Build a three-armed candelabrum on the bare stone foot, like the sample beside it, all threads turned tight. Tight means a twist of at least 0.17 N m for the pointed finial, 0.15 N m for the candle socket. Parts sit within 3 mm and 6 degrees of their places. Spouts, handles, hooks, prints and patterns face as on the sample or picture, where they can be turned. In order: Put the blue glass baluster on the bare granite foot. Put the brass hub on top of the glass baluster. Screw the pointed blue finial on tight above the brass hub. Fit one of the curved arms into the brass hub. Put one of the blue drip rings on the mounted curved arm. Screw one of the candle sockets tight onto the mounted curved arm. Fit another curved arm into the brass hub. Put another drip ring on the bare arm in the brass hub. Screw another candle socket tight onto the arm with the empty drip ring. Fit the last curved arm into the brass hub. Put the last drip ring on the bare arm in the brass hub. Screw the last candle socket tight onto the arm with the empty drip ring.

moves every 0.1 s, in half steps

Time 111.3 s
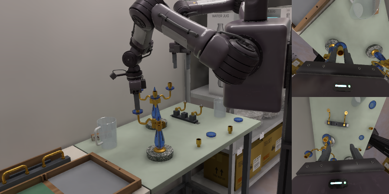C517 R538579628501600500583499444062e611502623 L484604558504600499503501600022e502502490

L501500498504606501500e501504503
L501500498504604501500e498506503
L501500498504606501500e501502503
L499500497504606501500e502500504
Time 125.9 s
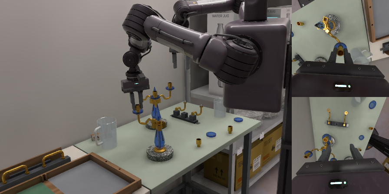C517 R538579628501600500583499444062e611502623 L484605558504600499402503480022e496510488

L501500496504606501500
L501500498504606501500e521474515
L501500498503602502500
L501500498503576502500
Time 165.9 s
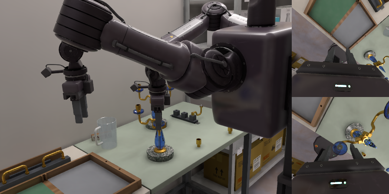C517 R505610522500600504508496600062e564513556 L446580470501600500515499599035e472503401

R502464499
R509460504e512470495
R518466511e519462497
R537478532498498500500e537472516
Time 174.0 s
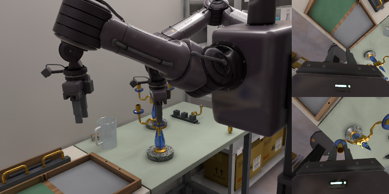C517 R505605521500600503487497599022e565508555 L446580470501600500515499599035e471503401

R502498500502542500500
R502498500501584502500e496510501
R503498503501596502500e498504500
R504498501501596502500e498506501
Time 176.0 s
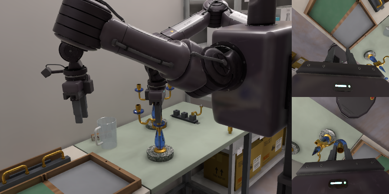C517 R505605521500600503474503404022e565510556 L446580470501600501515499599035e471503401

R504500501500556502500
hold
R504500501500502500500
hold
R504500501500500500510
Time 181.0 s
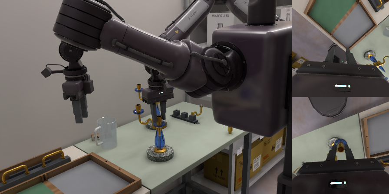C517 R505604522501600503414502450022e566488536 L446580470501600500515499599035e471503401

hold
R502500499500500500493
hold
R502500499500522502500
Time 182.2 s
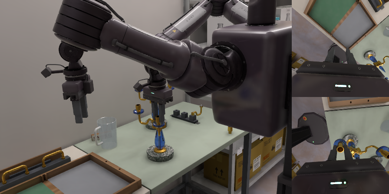C517 R505605521500600503437498578022e566499548 L446580470501600501515499599035e471503401

R504500501499602504500e496526517
R502500500501602504500
R502500500501602502500
R503500503500604502500
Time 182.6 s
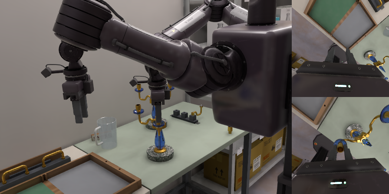C517 R505604521500600503511497599022e565504552 L446580470501600501515499599035e471503401

R503500503499604504500
R503502503501602504500
R503502503501602502500e494508499
R503502503501602502500e495500495
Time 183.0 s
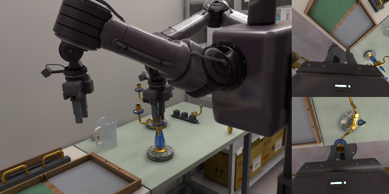C517 R505604521500600503572498569022e565509555 L446580470501600501515499599035e471503401

R503502503501602502500e495498495
R505502503501602502500e495502497
R505502503501604502500e497496495
R503502503501604502500e497502497
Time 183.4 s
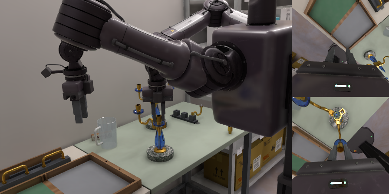C517 R505604521500600503599500487022e565509555 L446580470501600501515499599035e471503401

R503502503501602502500e497500497
R503502503501602502500e496504499
R503502503500602502500e496506499
R505502503500602502500e497502497
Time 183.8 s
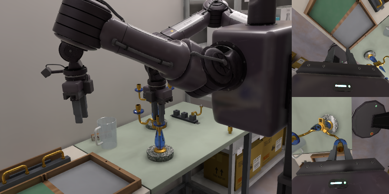C517 R505604521500600503560502420022e565509555 L446580470501600500515499599035e471503401

R505502503501602504500e497500497
R503502503501602504500e497500497
R503502503501602502500
R504502501500578502500
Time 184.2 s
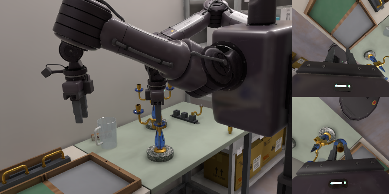C517 R505604521500600503496503400022e565510556 L446580470501600501515499599035e471503401

R504502501500538502500
hold
hold
R502498500500500500500
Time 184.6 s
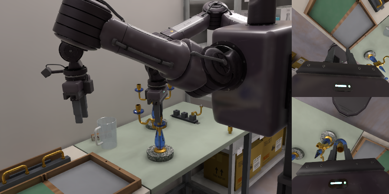C517 R505605521500600503469503405022e565512557 L446580470501600501515499599035e471503401

hold
hold
R504500499
R504500499500498500510
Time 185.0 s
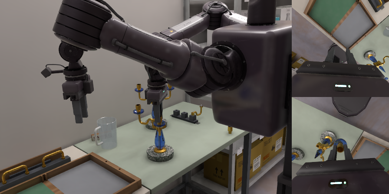C517 R505604521500600503469503405022e565512557 L446580470501600500515499599035e471503401

R504498499500500500509
hold
R502498500
hold
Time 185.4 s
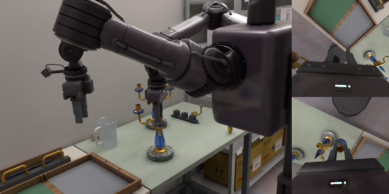C517 R505604521501600503469503405022e565512557 L446580470501600500515499599035e471503401

hold
hold
hold
hold
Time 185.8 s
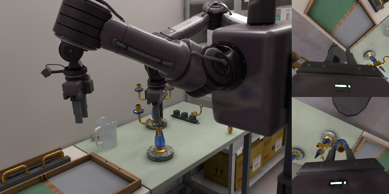C517 R505604522501600503469503405031e565512557 L446580470501600501515499599035e471503401

hold
R504500499500496500500
R504500499500462500500
R502500500500420498500
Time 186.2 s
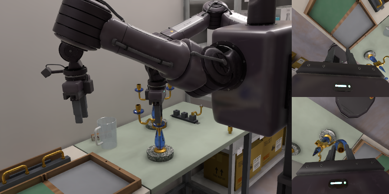C517 R505605522500600503489503401031e565511556 L446580470501600500515499599035e471503401

R502500500500400498500e498476485
R504500499499396498500
R504498499499396496500
R502498500501396496500e497472479
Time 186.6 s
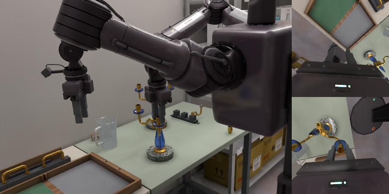C517 R505605522501600503564502423031e565506554 L446580470501600500515499599035e471503401

R502500500500396498500
R502500499499396498500e499472479
R504498501499396498500
R504498501500396498500
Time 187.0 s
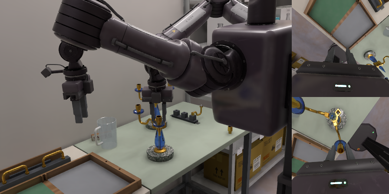C517 R505605522500600503600500493031e565499549 L446580470501600500515499599035e471503401

R502498499500396498500e497474470
R502498499499396498500
R504498501499396496500
R504498501500396498500
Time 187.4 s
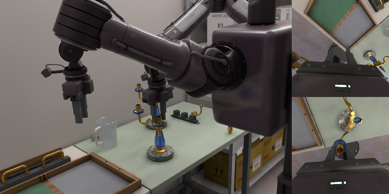C517 R505605522501600503574497567031e566494543 L446580470501600500515499599035e471503401

R502498500500396498500e498476467
R502500499499396498500
R502498499499396498500e497490481
R504498501500396498500e497500497
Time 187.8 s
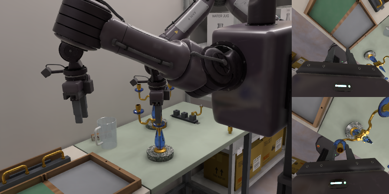C517 R505605521500600503502497600031e566489537 L446580470501600501515499599035e471503401

R504498501500396498500e496504501
R502500500499396496500e496504499
R502500500499396496500e496506501
R502498499500396498500e496502499
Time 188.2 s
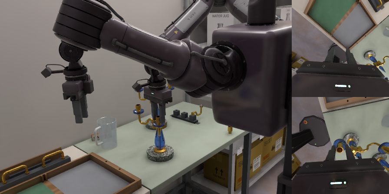C517 R505605522501600503430498571031e566489538 L446580470501600500515499599035e471503401

R502498499500396498500e497500495
R504498501499396498500e496504499
R504498501499396496500e497506503
R504500501501400496500e496504501
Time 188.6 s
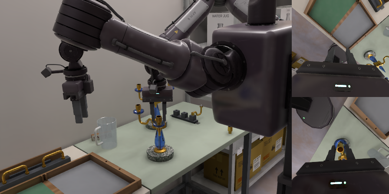C517 R505605522501600503400501499031e566489538 L446580470501600500515499599035e471503401

R502500499500432498500
R502498499500474500500
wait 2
R504500501500500500487
hold
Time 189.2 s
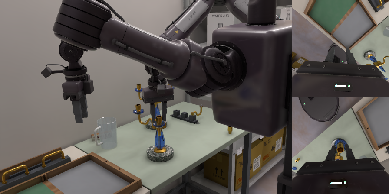C517 R505605522500600503402501478031e566489537 L446580470501600501515499599035e471503401

hold
hold
R502498499500500500493
hold
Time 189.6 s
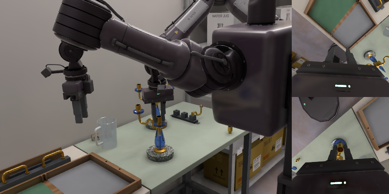C517 R505605522501600503402501478022e566489537 L446580470501600500515499599035e471503401

R502498499500504500500
R502498499500538502500
R504498499499578504500
R502498499499598504500
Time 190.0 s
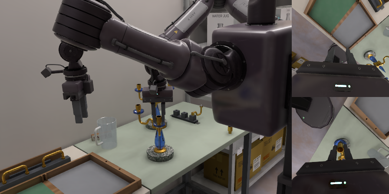C517 R505605522500600503402500518022e566491540 L446580470501600500515499599035e471503401

R502498500499602504500
R502498500500580502500
R502498499500552502500
R504498499500538502500
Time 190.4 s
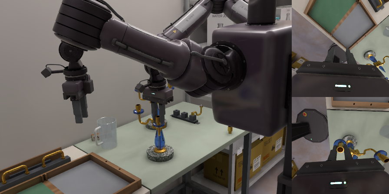C517 R505605522501600503425498566021e565496545 L446580470501600501515499599035e471503401

R504498501500534502500
R502498500500534502500
R502498500502536500500
R502498500501558502500
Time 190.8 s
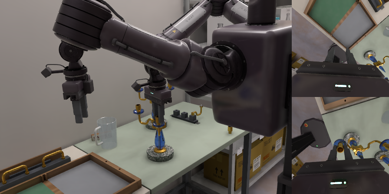C517 R505605521501600503448498585021e565498547 L446580470501600501515499599035e471503401

R504498501501586502500
R504498501501600504500
R504500501501604504500
R504500501501604502500e495526513
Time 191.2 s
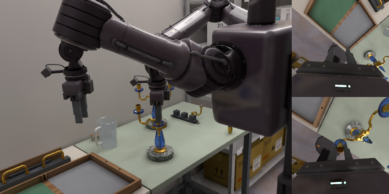C517 R505605521500600503522497598021e565504553 L446580470501600501515499599035e471503401

R504500501501604502500
R503500503501582502500
R503500503500552502500
R503500503500538502500
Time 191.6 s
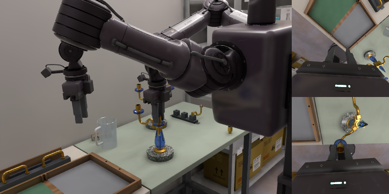C517 R505605521500600502569498572021e565509555 L446580470501600501515499599035e471503401

R503500503502534500500
R503500503502534500500
R503502503502534500500
R503502503502534500500e496496493
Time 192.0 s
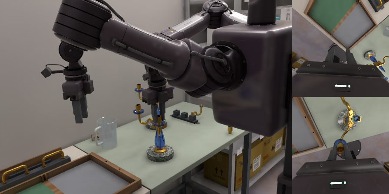C517 R505605521500600503586499551021e565511556 L446580470501600501515499599035e471503401

R503500503502534500500e497482487
R503502503502534500500
R503502503502534500500
R505502503502534500500
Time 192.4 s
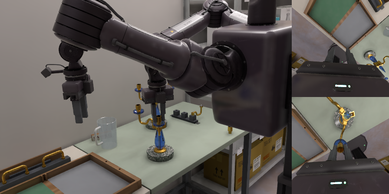C517 R505605521500600503596499529021e565510555 L446580470501600501515499599035e471503401

R503500503500534500500
R503500503500534500500e497496495
R503502503502534500500e497484489
R505502503502534500500
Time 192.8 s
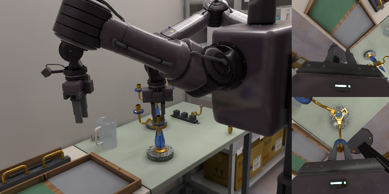C517 R505605521500600503600500500021e565509555 L446580470501600501515499599035e471503401

R505502503502534500500
R503502503502534500500
R503502503502536500500e497502497
R503502503501558502500e498492493
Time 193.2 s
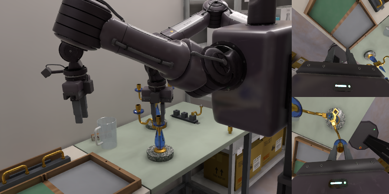C517 R505605521500600503595501470021e565510556 L446580470501600500515499599035e471503401

R505502503501586502500e499498498
R505502503501600502500e497498495
R503502503501602502500
R503502503501580502500e496504499
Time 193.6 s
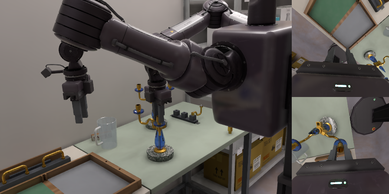C517 R505605521500600503557502418021e565510556 L446580470501600501515499599035e471503401

R503500503500552502500e498488491
R504502501500538500500
R504502501502534500500
R504502501501534502500
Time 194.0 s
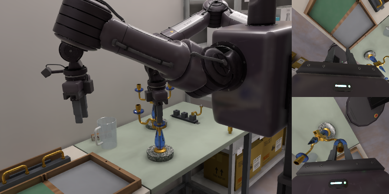C517 R505605521500600503522503402021e565510555 L446580470501600501515499599035e471503401

R503500503500534502500
R506500501500534500500e496504499
R506500501500534500500e497494495
R504502501502532500500e496488491
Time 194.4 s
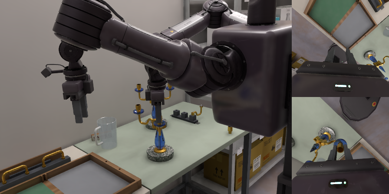C517 R505605521501600502495503400021e565510556 L446580470501600501515499599035e471503401

R504502501502532500500
R504500501501534502500
R504500501500534502500
R504500501500522500500e497502497
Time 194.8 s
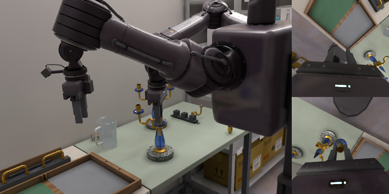C517 R505605521500600503470503405021e565511556 L446580470501600500515499599035e471503401

hold
hold
hold
R504500501500500500510
R504500501500500500509
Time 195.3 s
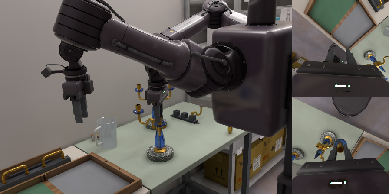C517 R505605521500600503469503405021e565510556 L446580470501600501515499599035e471503401

hold
hold
R502500499500496500500
R502498499500464500500
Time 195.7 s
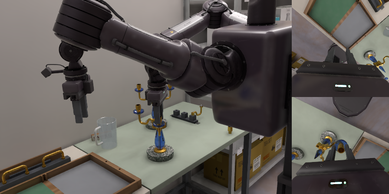C517 R505605522501600503474503404030e565510556 L446580471501600500515499599035e471503401

R502498499499422498500
R502498499499400498500e498474483
R502498500500396498500
R502498500500396498500
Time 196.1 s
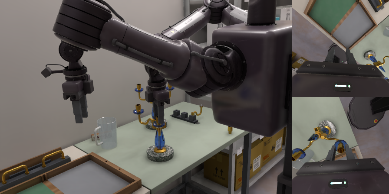C517 R505605522500600503547503412030e565505553 L446580470501600501515499599035e471503401

R504498499499396498500e497474479
R504498501499396498500
R502498500500396498500
R502500499500396498500e497474472
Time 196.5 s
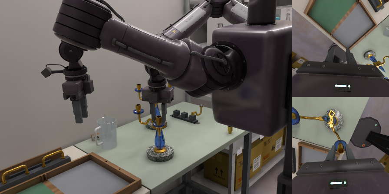C517 R505605521500600503596501473030e565499549 L446580470501600500515499599035e471503401

R504498499501396496500
R502498500501398496500
R502498500499398498500e497476470
R504498501499396498500
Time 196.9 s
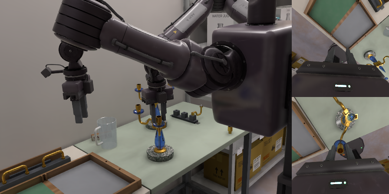C517 R505605522501600503586498550030e565493542 L446580470501600500515499599035e471503401

R504498499500396498500
R502500499499396498500e497490481
R502498500499396498500e496498491
R502498500499396498500e497500495
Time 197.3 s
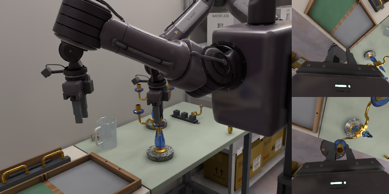C517 R505605521500600503533497594030e566490538 L446580470501600500515499599035e471503401

R504500501500396498500e497502497
R504498501500396498500e496504499
R502498499500396498500e496504499
R502498499499396498500e496504501
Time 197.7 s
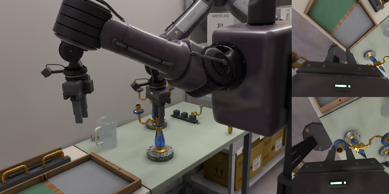C517 R505605521500600503446497584030e566489538 L446580470501600500515499599035e471503401

R502498499499396496500e497502497
R502498500501396496500e495502495
R504500501500396498500e496504499
R504500501499396498500e497504503
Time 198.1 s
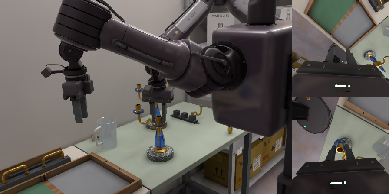C517 R505605521500600503404499529030e566489537 L446580470501600500515499599035e471503401

R504498501499400496500e496504501
R502498500500432498500
R502500499500474500500
hold
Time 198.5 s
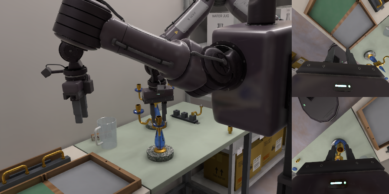C517 R505605522500600503402501479030e566489537 L446580470501600500515499599035e471503401

hold
R504498501500500500487
hold
hold
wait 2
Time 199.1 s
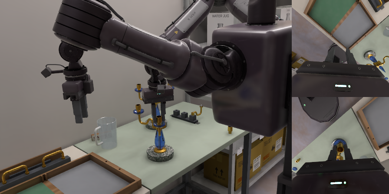C517 R505605522501600503402501479022e566489537 L446580470501600500515499599035e471503401

hold
R502498499500504500500
R502498499500536502493
R502498499501574502504
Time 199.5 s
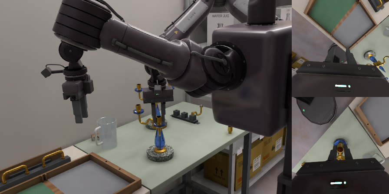C517 R505605522500600503400501491021e566490538 L446580470501600500515499599035e471503401

R502498499499594504500
R502498499499600504500
R504498499501600504500
R504498499501600502500
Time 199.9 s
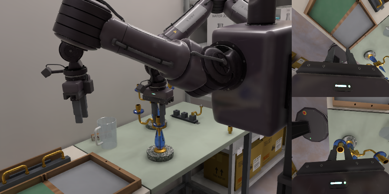C517 R505605521500600503427498568021e566495545 L446580470501600500515499599035e471503401

R502498500500602502500
R502500500499600504500
R502500500501600504500
R504500501501600502500
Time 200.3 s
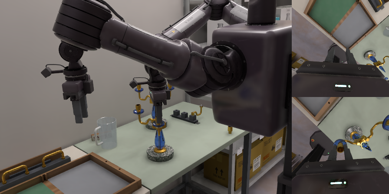C517 R505605521500600503496497600021e565502551 L446580470501600501515499599035e471503401

R504500501500600502500
R503500503499600504500e499524514
R503500503501602504500
R503502503501602502500
